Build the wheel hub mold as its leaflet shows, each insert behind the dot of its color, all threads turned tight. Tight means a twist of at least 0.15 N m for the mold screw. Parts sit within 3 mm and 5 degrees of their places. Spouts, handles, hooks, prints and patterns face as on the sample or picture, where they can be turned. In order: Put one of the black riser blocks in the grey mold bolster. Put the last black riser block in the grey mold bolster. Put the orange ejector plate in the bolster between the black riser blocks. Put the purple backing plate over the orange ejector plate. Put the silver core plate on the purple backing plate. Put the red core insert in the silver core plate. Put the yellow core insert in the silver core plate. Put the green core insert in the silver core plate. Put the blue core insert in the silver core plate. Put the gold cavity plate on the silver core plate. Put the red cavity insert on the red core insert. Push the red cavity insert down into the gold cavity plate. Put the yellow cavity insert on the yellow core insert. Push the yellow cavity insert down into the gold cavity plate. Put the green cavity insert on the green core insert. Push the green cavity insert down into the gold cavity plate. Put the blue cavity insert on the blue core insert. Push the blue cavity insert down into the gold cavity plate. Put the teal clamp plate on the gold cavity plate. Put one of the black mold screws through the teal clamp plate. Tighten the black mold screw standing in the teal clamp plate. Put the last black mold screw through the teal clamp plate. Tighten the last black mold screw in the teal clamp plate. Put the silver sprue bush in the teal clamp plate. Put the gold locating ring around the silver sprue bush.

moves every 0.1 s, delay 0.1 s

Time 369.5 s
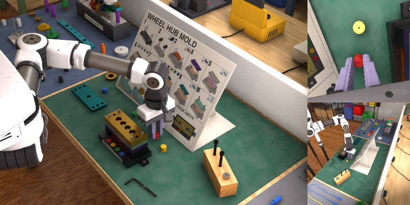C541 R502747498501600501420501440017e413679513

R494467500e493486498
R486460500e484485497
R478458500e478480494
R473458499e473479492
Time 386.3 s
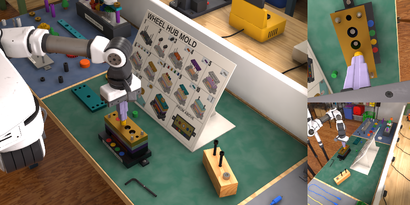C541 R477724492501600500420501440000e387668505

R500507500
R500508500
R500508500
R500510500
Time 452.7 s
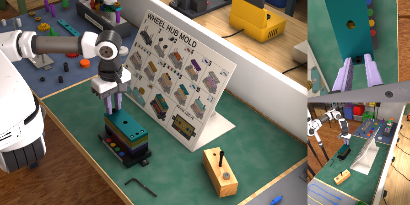C541 R470725502501600501429501430022e379672501

R500500500500446500500
R500500500500446499500
R500500500500446499500e500493498
R500500500500446500500
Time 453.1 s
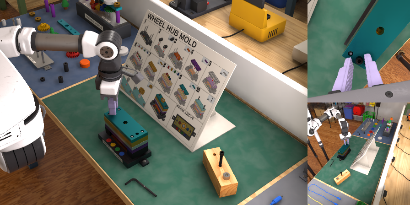C541 R470725502501600501500501400022e378666500

R500500500499446500500
R500500500499446500500
R500500500500446500500
R500500500500446500500
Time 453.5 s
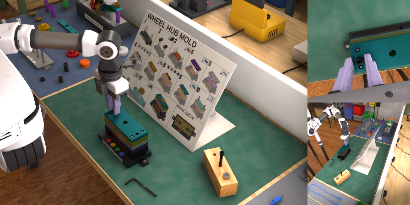C541 R470725502501600500571499429022e378662500

R500500499500446500500
R500499499500446500500
R500499500500447500500
R500500500500447500500e501497499
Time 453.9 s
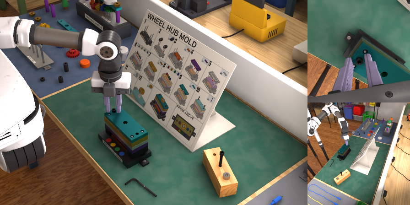C541 R470725502501600501600499501022e379655498

R500500500499446500500e501507502
R501500500499448500500
R500500500500457500500
R500500500500470500478
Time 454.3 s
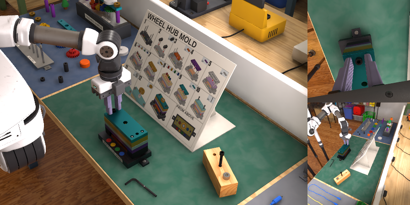C541 R470725502501600500571499570022e379654497

R500500500500494500500
R500500500500517500500
R500500500500536500500
R500500500500548500500e497517505
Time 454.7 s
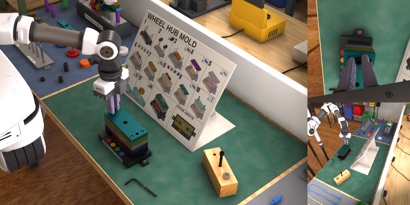C541 R470725502501600500561499579012e380652497

R500500500500553500500
R500500500500554500500
R500500500500554500500
R499500500500554499500
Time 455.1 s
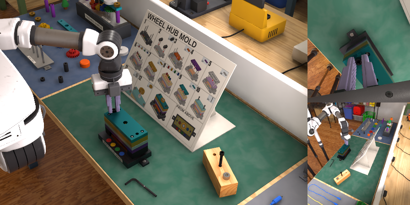C541 R470725502501600500598499518012e379658499

R499500500500554499500
R499500500501554500500
R499500500501554500500e500515503
R499500500500553500500
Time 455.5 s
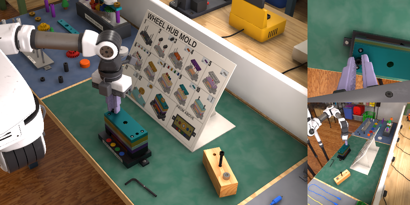C541 R470725502501600500582499443012e379664500

R499500500500553500500
R499500500500554500500
R499500501500554500500
R499500501501554501500
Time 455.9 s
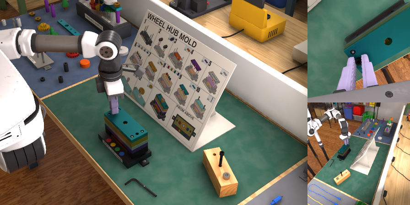C541 R470725501501600500518500402012e379670501

R499500501501554500500
R499500501501554500500
R499500501501554500500
R499500501501554501500e501511502
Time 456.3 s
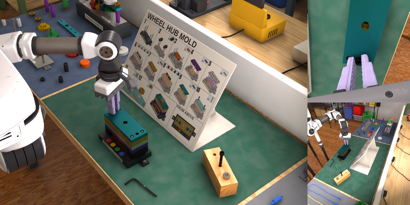C541 R470725501502600500443501418012e379674502

R499500501501554500500
R499500502501554500500
R499499502501553500500
R499499502501553500500
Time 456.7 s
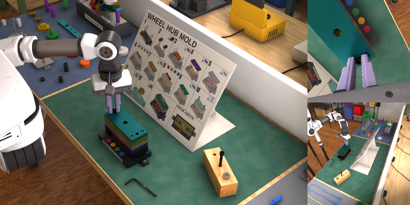C541 R470725501501600500401501483012e379679502

R499499502501554500500e500492499
R499499502501554500500e500489499
R499499502501554500500
R500499502501552500500
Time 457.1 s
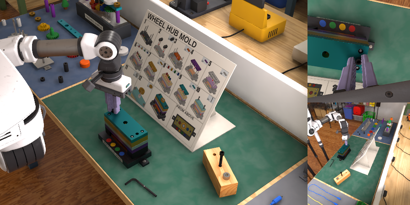C541 R470725501501600500418501558012e379678502

R500499501501543500500
R500499501501531500500
R500499501501517500500
hold
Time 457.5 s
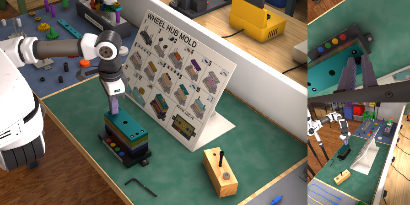C541 R470725501501600500468500595012e379680503

hold
R500499501500489500510
R500499501500476500500
R500499501501461500500
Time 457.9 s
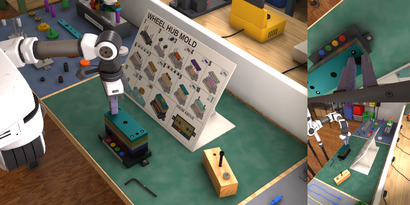C541 R470725501501600500468500595012e379680503

R500499501501451500500
R500499501500446500500
R500500501500445500500
R500500500500446500500
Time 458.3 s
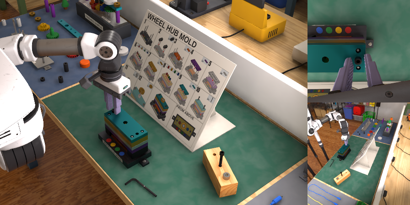C541 R470725502501600501418500557022e379676502

R500500500500446500500
R500500500500446500500
R500500500500446500500e499493499
R500500500500446499500
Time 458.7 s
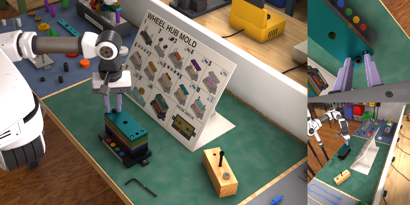C541 R470725502501600501402501481022e379672502

R500500500500446499500
R500500500499446500500
R500500499499446500500
R500500499500447500500
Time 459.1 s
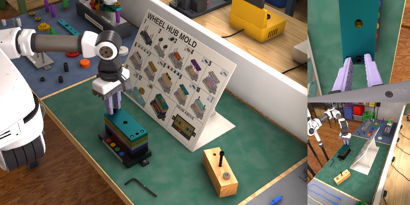C541 R470725502501600501444501417022e379668501

R500500500500447500500
R500500500500446500500
R500500500500446500500e500490498
R500500500500446500500
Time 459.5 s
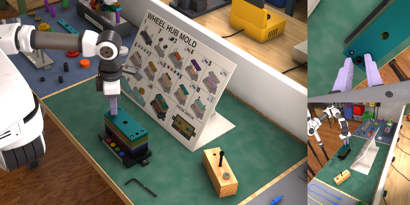C541 R470725502501600501519500402022e379663500

R500500500500446500500
R500500500500446500500
R500500500500446500500
R500500500500446500500
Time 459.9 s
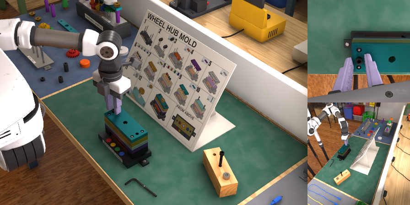C541 R470725502501600501583500445022e379658499

R500500500500446500500
R500499500500446500500e500492497
R500500500500446499500e498504500
R500500500500446500500e499503501
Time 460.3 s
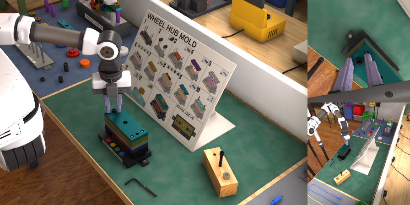C541 R470725502501600501598499520022e380652497

R500500500499448500500
R500500500499458500500
R500500500500471500478
R500500500500494500500
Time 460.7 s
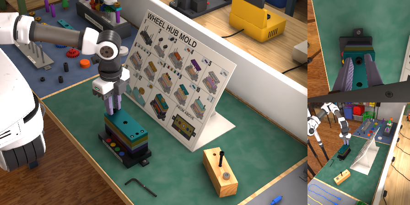C541 R470725502501600500560499580022e380651497

R500500500500517500500
R500500500500536500500
R500500500501548500500
R500500500501553500500
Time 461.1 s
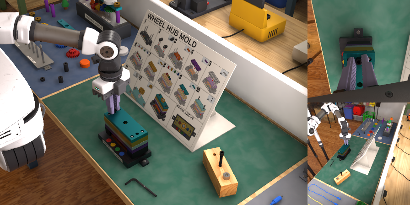C541 R470725502501600500572499569012e380652497

R500500500500554500500
R500500500500554500500e496517504
R499500500500554500500
R499499500500554500500
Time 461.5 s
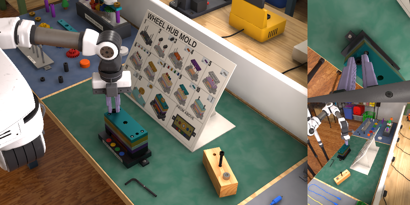C541 R470725502501600501600499498012e379658499

R499499500500553500500
R499499500500553500500
R499499500500554500500
R499499500500554500500
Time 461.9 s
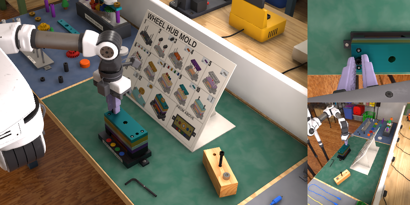C541 R470725502501600500570500428012e379663500

R499499500500554500500e499516503
R499499500500554500500
R499499501500554500500
R498499501500554500500
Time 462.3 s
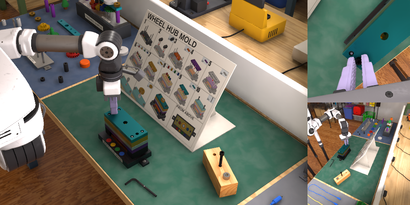C541 R470725501501600500498500400012e379670501

R498499501501554500500
R499499501501554500500
R499499501501553500500
R499499501501553500500
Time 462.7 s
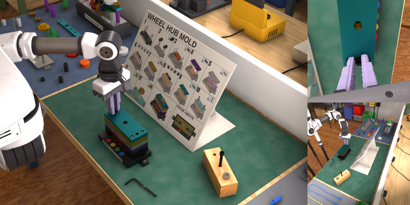C541 R470725501501600500427501431012e379674502

R499499502501554500500
R499499502501554500500
R499499502501554500500
R499499502501554500500e502510501
